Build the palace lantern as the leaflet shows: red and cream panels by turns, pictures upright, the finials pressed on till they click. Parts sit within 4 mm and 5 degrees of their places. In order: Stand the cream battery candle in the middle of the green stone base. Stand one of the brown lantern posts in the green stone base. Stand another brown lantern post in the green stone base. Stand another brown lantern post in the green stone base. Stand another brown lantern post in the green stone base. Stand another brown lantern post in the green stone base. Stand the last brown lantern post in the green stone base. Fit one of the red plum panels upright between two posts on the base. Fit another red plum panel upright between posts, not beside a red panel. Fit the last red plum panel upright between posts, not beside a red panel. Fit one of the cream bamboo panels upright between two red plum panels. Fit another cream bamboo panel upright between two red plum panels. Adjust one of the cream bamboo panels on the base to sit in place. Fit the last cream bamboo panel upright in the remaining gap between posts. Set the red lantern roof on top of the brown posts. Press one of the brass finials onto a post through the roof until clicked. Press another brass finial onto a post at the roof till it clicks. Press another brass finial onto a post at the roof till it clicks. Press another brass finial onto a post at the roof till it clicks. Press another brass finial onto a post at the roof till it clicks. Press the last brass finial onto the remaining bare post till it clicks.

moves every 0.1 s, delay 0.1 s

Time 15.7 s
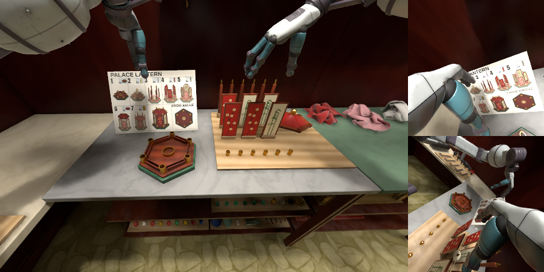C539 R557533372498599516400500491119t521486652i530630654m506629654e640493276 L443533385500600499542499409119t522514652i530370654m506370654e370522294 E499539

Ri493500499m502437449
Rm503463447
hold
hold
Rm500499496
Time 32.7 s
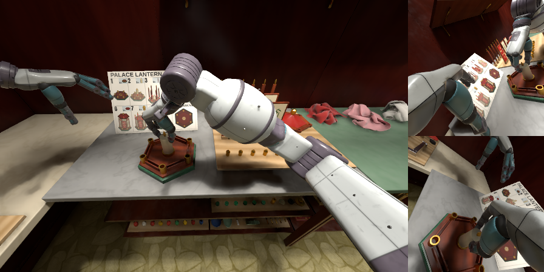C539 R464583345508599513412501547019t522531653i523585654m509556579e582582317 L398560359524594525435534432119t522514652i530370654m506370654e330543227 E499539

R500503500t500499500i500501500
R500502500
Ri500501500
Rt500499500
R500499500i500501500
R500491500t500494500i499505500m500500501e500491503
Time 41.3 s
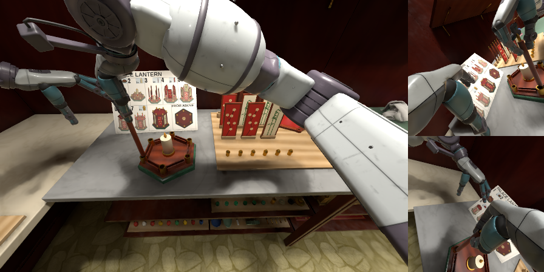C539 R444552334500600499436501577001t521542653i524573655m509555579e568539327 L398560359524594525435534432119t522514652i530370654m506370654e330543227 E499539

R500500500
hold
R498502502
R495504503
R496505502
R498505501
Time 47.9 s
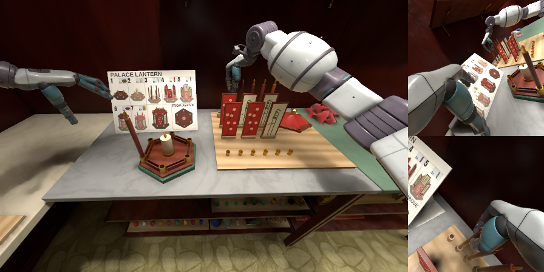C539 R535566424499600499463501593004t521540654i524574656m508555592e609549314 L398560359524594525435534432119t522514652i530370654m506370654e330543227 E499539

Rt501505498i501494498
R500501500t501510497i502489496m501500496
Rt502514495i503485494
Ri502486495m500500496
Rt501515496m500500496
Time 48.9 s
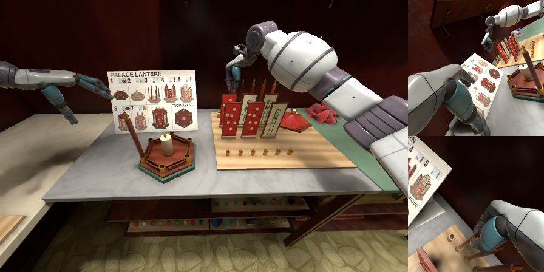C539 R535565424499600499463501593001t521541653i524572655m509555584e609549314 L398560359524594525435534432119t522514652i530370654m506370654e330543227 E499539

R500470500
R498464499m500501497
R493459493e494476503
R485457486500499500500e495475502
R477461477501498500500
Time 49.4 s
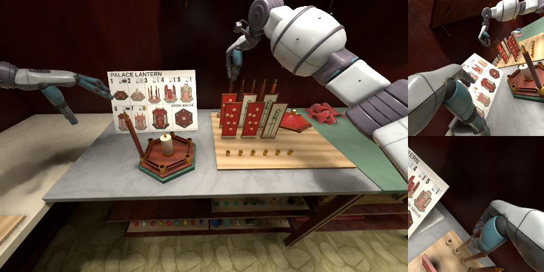C539 R533547422499600499463501593002t521541653i524572655m509556579e606541315 L398560359524594525435534432119t522514652i530370654m506370654e330543227 E499539

R471469471501497500500
R467475466
R466481463500498500500
R466486461500498500500
R467489459499498501500e499495500
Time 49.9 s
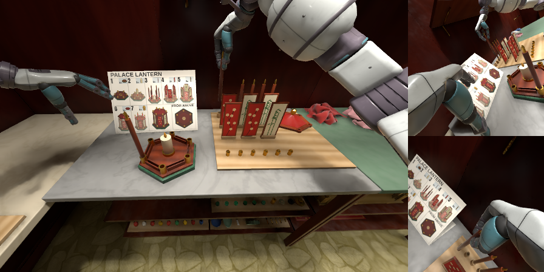C539 R517533405499600501459499591002t521541653i524572655m509556579e605535316 L398560359524594525435534432119t522514652i530370654m506370654e330543227 E499539

R468492457499498501500e499495500
R469495456500498500500e498497501
R469497454499498500500e496500502
R470498454e495498502
R471497454499498501500e494495502
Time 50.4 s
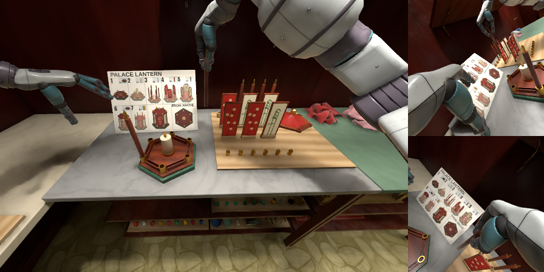C539 R500529381499600501457498590002t521541653i524572655m509556579e604533316 L398560359524594525435534432119t522514652i530370654m506370654e330543227 E499539

R471498454
R471499454
R471500454499498500500
R472503454
R472505454500499500500e484495506
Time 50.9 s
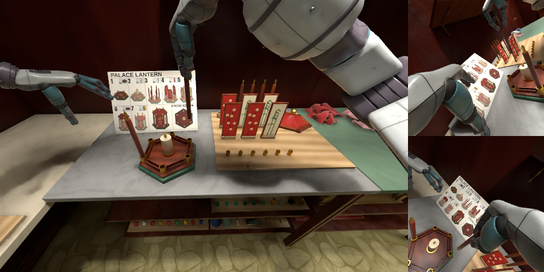C539 R484529356498600502454498589002t521541653i524572655m509556579e599532318 L398561359524594525435534432119t522514652i530370654m506370654e330543227 E499539

R472509455500499500500e483495506
R473513455e483497506
R474519457
R476524460
R479531466499499500500
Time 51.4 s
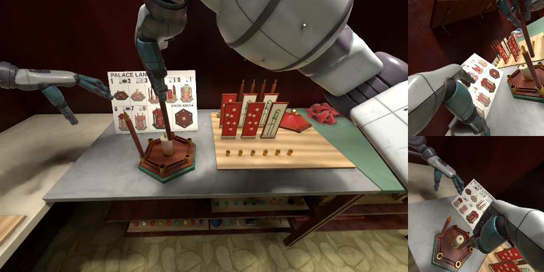C539 R470537332498600502453497588002t521541653i524572655m509556579e589530322 L398560359524594525435534432119t522514652i530370654m506370654e330543227 E499539

R484535474
R491531485
R497523494
R500512499
hold
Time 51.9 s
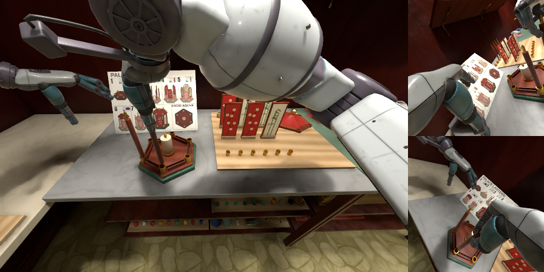C539 R464552322498600502453498588002t521541653i524572655m509556579e583538324 L398560359524594525435534432119t522514652i530370654m506370654e330543227 E499539

R500500500
hold
R500500499
R500502497
R499503495
R499504496
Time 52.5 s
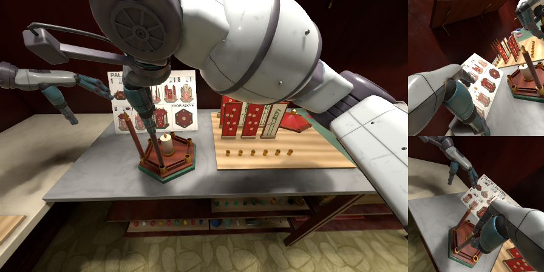C539 R464553321498600501453498588002t521541653i524572655m509556579e583539324 L398560359524594525435534432119t522514652i530370654m506370654e330543227 E499539

R499505499t503515496
R500506500e503502500
R500506500e503502500
Re502501500
R500501500
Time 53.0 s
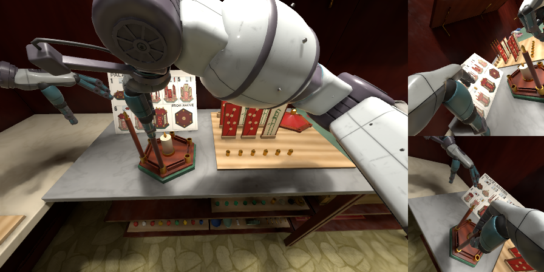C539 R464555320498600501453498588002t521542653i524572655m509556579e583540324 L398560359524594525435534432119t522514652i530370654m506370654e330543227 E499539

hold
hold
R500505502498500500500
R500511504497500500500
R499513505497500500500
R499511504t502511497i501489497
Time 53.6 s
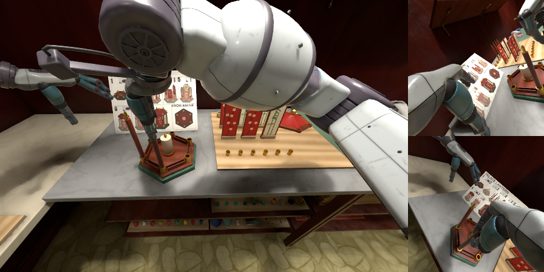C539 R464558321498600499453500588002t521542653i524572655m509556579e584542324 L398560359524594525435534432119t522514652i530370654m506370654e330543227 E499539

R500508502t501504499i501496499
R500505500t500499500i500500499
Ri500500499
Rt500499500i500501500
Rt500499500
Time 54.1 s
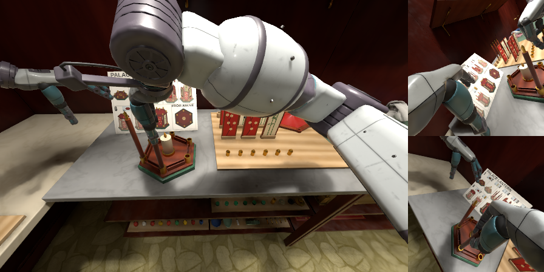C539 R464562322498600498453501588005t521540653i524574655m509556579e584545323 L398560359524594525435534432119t522514652i530370654m506370654e330543227 E499539

R501499500t500498500i500502500
R501490500t500494500i499506500m500500502
R500480500i499506500m500501505
R499472500t500497500i499505500m500500506e496480501
R499467500t501500500m500498509e495473500
R500464500m500498507e502462498
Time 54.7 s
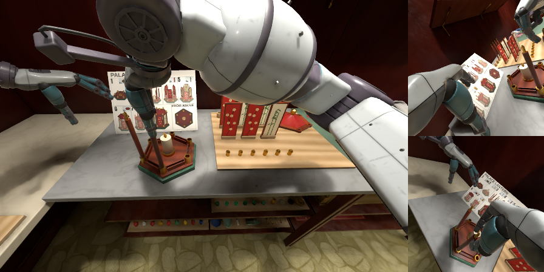C539 R464553322498600498453501588014t521534653i523581655m509556584e583540324 L398560359524594525435534432119t522514652i530370654m506370654e330543227 E499539

R503462503m500500503e505458495
R509460513500501500500m500500503e508468494
R516460523500502500500m500500503e512480494
R523469532500503500500e515487493
R528478538500504499500
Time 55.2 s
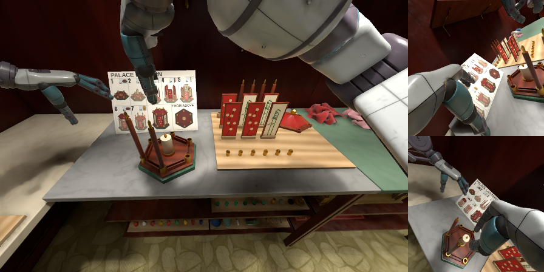C539 R469532329499600498454501589012t522535653i523581655m509554592e587523322 L398560359524594525435534432119t522514652i530370654m506370654e330543227 E499539

R531487541500505499500
R533495541501504500500
R534503541501502500500
R535507540e526513491
R535509540e526511490
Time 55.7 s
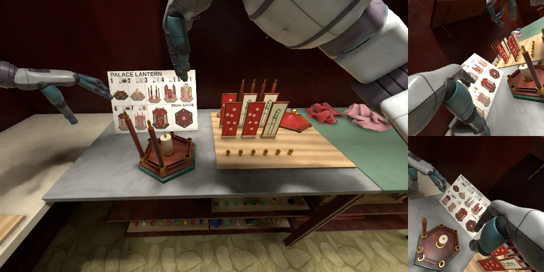C539 R486528351499600498460502592012t522535653i523581655m509554592e599524317 L398560359524594525435534432119t522514652i530370654m506370654e330543227 E499539

R534508540
R534508540
R535508540
R535509540501501500500
R535509540
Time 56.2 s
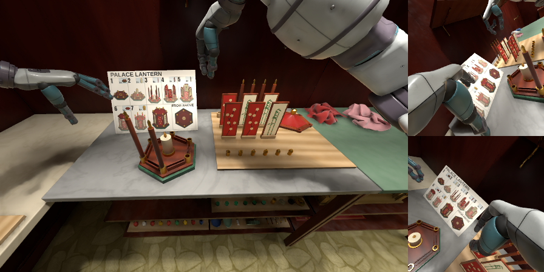C539 R505532373499600498460502592012t522535653i523581655m509554592e610530313 L398560359524594525435534432119t522514652i530370654m506370654e330543227 E499539

R534508539
R534508539501501500500
R534509540
R535509540
R535509540501501499500
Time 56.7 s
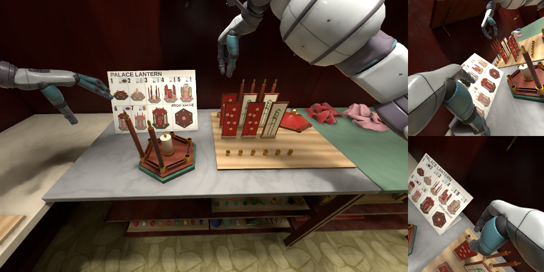C539 R524537395499600498461502592012t522535653i523581655m509554592e615535310 L398560359524594525435534432119t522514652i530370654m506370654e330543227 E499539

R534509539
R533510539501501500500
R533510539501501500500
R531511536
R526511531501501499500e496498502
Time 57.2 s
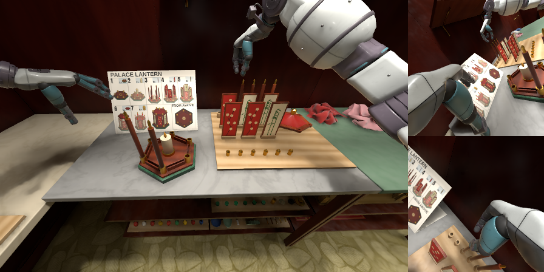C539 R542542416499600498462502593012t522535653i523581655m509554592e614538311 L398560359523594525435534432119t522514652i530370654m506370654e330543227 E499539

R518511521
R510509512501501500500
R503506505
hold
hold
